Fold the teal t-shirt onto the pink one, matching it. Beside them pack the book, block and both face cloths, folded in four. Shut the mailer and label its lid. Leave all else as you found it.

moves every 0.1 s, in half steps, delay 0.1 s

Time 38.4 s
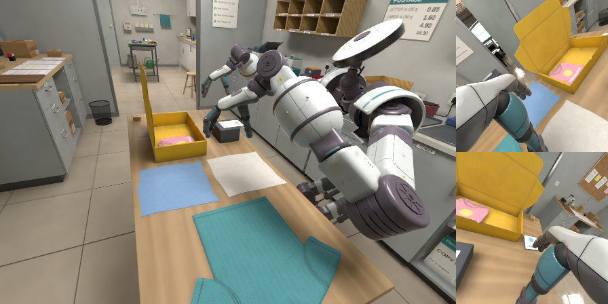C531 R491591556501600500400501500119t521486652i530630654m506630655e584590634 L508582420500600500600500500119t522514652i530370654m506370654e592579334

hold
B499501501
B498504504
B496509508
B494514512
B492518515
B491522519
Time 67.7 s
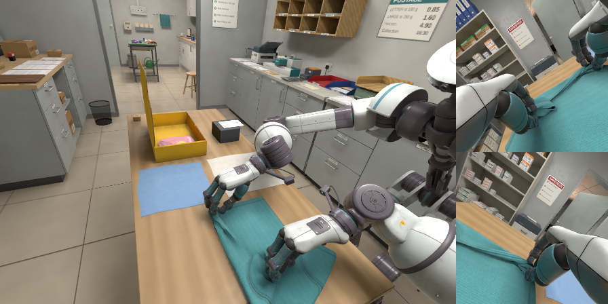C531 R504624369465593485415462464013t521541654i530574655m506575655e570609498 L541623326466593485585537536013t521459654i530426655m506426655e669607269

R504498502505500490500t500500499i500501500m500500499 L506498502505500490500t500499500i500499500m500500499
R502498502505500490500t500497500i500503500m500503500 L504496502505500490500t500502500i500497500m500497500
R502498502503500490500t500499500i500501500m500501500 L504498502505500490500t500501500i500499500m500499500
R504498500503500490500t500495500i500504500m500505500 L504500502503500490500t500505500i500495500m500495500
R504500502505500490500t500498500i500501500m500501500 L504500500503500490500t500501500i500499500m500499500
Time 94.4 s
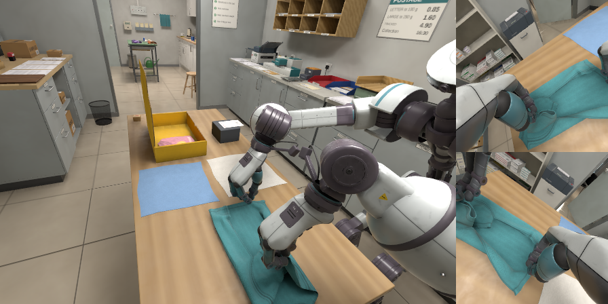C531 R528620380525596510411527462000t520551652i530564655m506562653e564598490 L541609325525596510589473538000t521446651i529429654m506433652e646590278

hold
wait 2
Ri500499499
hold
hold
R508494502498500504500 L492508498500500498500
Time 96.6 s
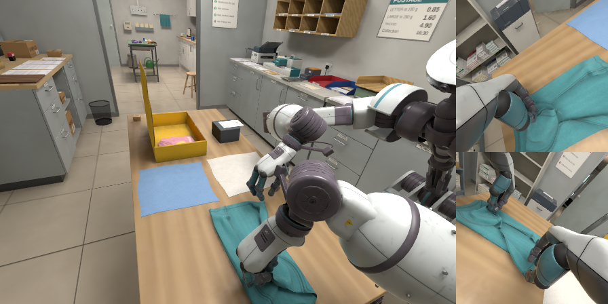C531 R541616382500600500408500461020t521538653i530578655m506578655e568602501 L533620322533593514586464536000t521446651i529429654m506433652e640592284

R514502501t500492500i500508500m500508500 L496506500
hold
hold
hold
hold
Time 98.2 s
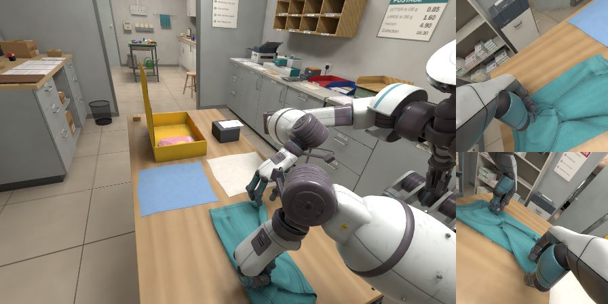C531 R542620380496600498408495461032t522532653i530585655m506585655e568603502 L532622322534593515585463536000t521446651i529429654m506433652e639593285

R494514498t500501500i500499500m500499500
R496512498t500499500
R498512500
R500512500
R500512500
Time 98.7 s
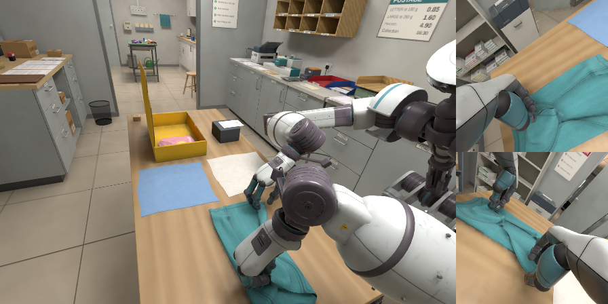C531 R540624379496600498408495461030t521533653i530583654m506584654e569605502 L532622322534593515585463536000t521446651i529429654m506433652e639593285

R500512500
R500512500
R500512500
hold
hold
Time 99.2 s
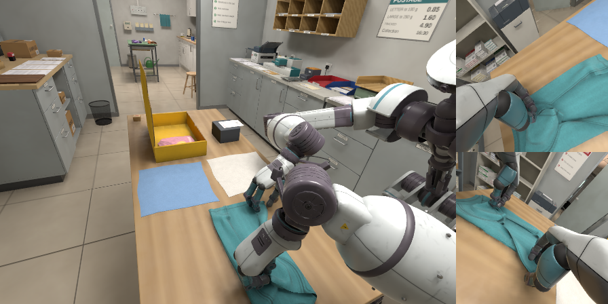C531 R540626379495600498408495461030t521533653i530583654m506584654e570606502 L532621322534593515585463536000t521446651i529429654m506433652e639593285

Rt500499501
hold
R498506500t500500501i500499500m500499500
Rt500502500
R496506498t501509498i500495499m500497499
R494506498t502521494i500487497m500493498
R494506498t503531489i500480494m500489496
R496504498t503530488i499480493m500489496
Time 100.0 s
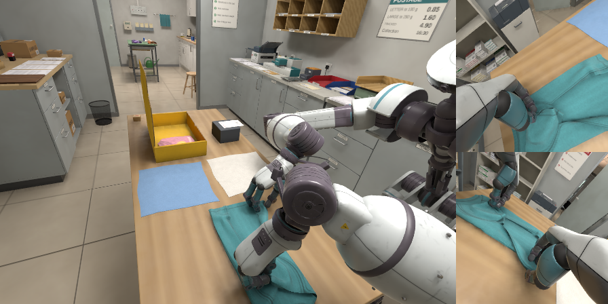C531 R540627379496600498408495461022t522538652i530580654m506581654e570607502 L532622322534593515585463536000t521446651i529429654m506433652e639593285

R496500498i499485494m500492497
R496500498i499484494m500493498
R494500498t503521490i500482493m501495499
R494500498t503522490i500481493m501495499
R494500498i500480493m500495499
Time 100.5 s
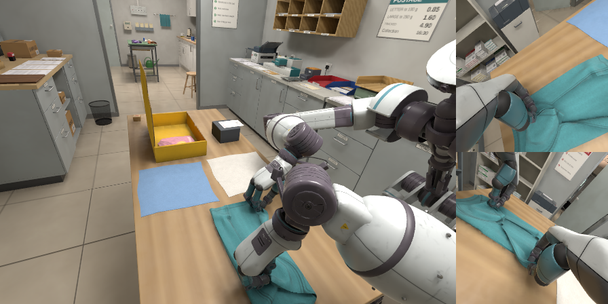C531 R538627378496600498408495461000t523554648i529572652m506569650e570607501 L532622322534593515585463536000t521446651i529429654m506433652e639593285

R496502498t503523489i500479492m500494498
R496502498t503524489m500494498
Ri499478491m500494498
hold
Rt502525488
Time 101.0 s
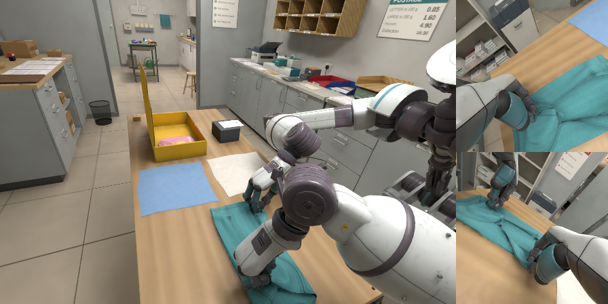C531 R537627378496600498408495461000t523554649i530572653m506566651e569607501 L532622322534593515585463536000t521446651i529429654m506433653e639593285

Rt503526488i499477491m501494498
hold
Ri501476490
Rt504527487i502475489m501493497
hold
R500502500t503527487
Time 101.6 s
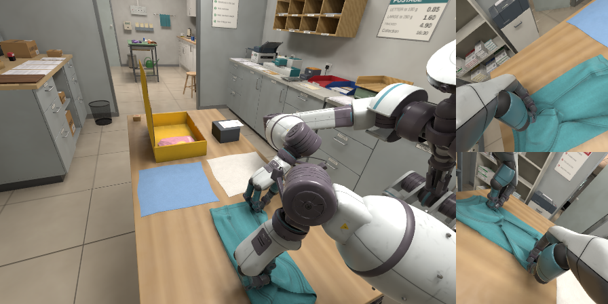C531 R537627378495600497408495461000t523555650i531571654m506566652e569607501 L532622322534593515585463536000t521446651i529429654m506433653e639593285

hold
hold
Rt504528486
hold
hold
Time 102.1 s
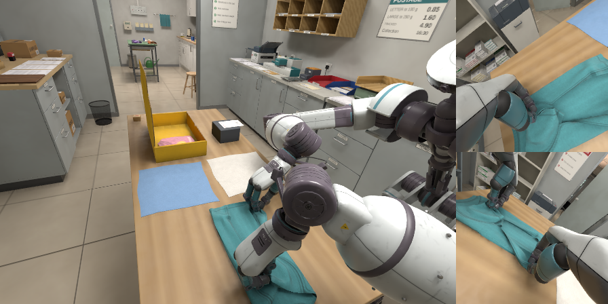C531 R537627378495600498408495461000t522554650i526572654m506566652e569607501 L532622322534593515585463536000t521446651i529429654m506433653e639593285

hold
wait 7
R498494500502500498500 L498498500
R496486500504500494500e492482494
R494482498502500494500 L498498500
R492480498502500492500 L498498498
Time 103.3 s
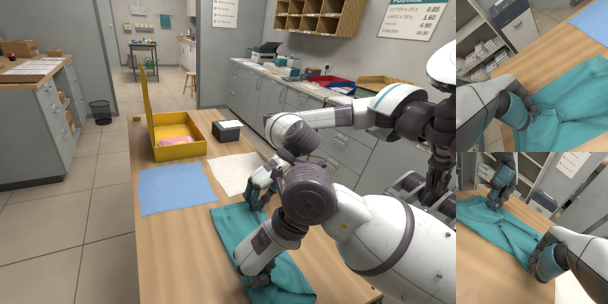C531 R537625378498600499408498461000t522554650i526572654m506566652e569605500 L531621322534593515585463536000t521446651i529429654m506433653e639592285

R488482497505500488500
R482484497507500486500 L496498498
R478486495507500484500
R476490495507500482500 L496500500
R474496495507500482500 L496500498
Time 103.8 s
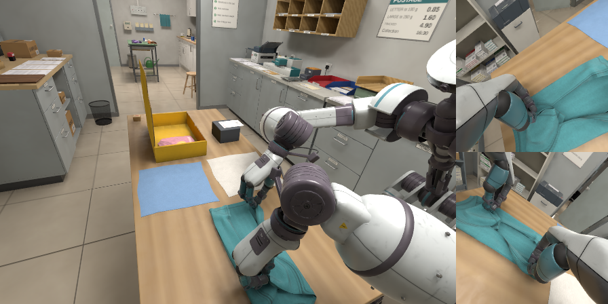C531 R533621377510599504408511461000t522554650i526572654m506566652e566601495 L531621321534593515585462536000t521446651i529429654m506433653e639592285

R474500493509500484500 L496500498
R474502493509500484500 L496500498
R476506493507500484500 L496502498
R478508495505500484500 L496502498
R480508497505500486500 L496502498
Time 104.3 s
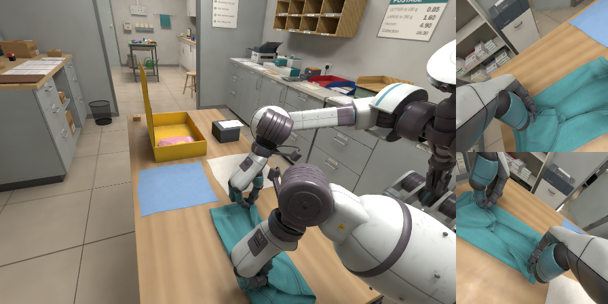C531 R527621376526596511412528462000t523554650i526572654m506566652e564598486 L530621321534593515585462536000t521446651i529429654m506433653e638592286

R482512497505500488500
R486514497505500490500 L498502500
R492510500504500494500i503475489 L498502500
hold
hold
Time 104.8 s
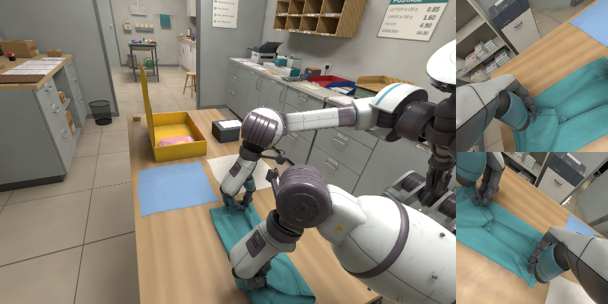C531 R524624375535593515415538464000t522554650i525572654m506566652e563598481 L529622320534593515585462536000t521446651i529429654m506433653e638592286

hold
hold
hold
R500502498
hold
hold
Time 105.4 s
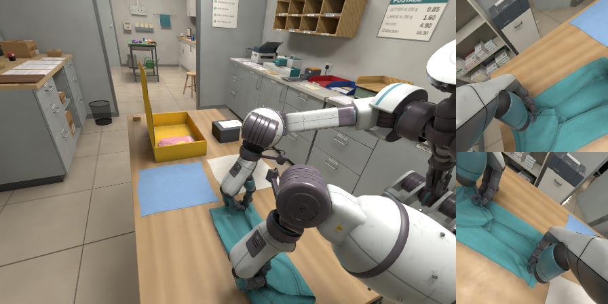C531 R524624375534593515415538464000t522554650i525572654m506566652e563598481 L529622320534593515585463536000t521446651i529429654m506433653e638592286

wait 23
R500500500500500502500 L500500500500500502500
R496498498495500510500t503524489i504477491m500493498e501498516 L496498498495500510500t502489496i500512496m500503499
R492498498491500520500t501510496i504486495m500499500 L494498496491500520500t502491496i500511496m500502499
R492496500489500525500t499495501i502497499m500504501 L496498498489500525500t501495498i500508497m500501500
R494496500489500525500t498491503i500501500m500506502 L496498500489500525500t500503501i500502499m500497501e531510476
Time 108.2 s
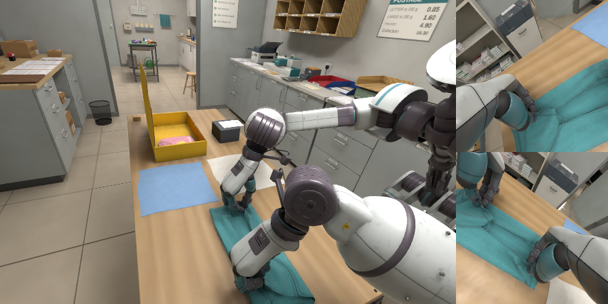C531 R523624374525596511412527462000t523553651i530571654m506566653e563598483 L528621320525596510589473538000t521447651i530430654m506433653e640593284

R496496500489500525500t498487503i500504500m500509502 L498498498491500524500t500511503i500497501m500493502
R496498500489500523500t499491502i500503501m500504501 L498498500491500524500i500497501m500495502
R498498500491500524500t500494500i500505500m500505500 L500500500491500522500t500511502i500493501m500494501
R500498500491500524500t500499500i500501500m500501500 L500500502493500522500t500503500i500499500m500499500
R502496500489500523500t500497500i500504500m500503500 L502498498493500522500t500503500i500497500m500497500
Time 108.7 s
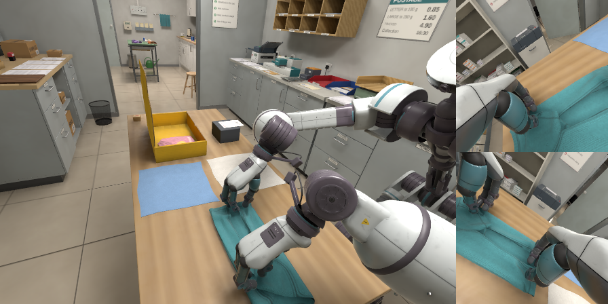C531 R521623374502600501408502461014t521540653i530575654m506575654e565601492 L526621319503600501592496539014t521459654i530425655m506425655e647596279

R502498500489500521500t500499500i500501500m500501500e510510531 L502498500491500522500t500500499i500499500m500499500
R500498500491500524500t500496500i500504500m500504500 L500500500491500522500t500504500i500496500m500496500
R496498500491500522500i500504500m500504500 L498502500491500520500t500505500i500495500m500495500
R492500498493500516500t500497500 L492500498493500512500
R486500497 L486500493498500506500
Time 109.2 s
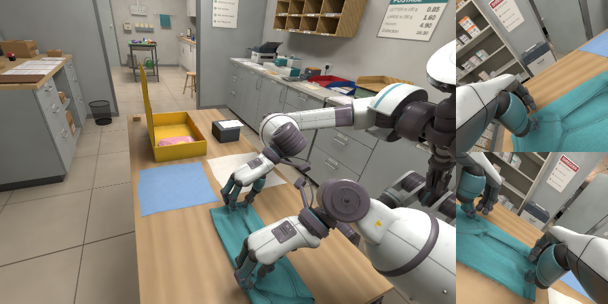C531 R519622373482598492410480461023t521536653i530580655m506580655e568604499 L525620319484599493591517538023t521463653i530421655m506420655e654601275

R480500493498500504500 L482498491500500504500e494494502
R478500491498500504500 L480500491e494492502
R480500493498500506500 L480498491498500504500
R482496495t500499500m500501500 L482496493t500501500i500499500m500499500
R486494497500500500500 L484492493
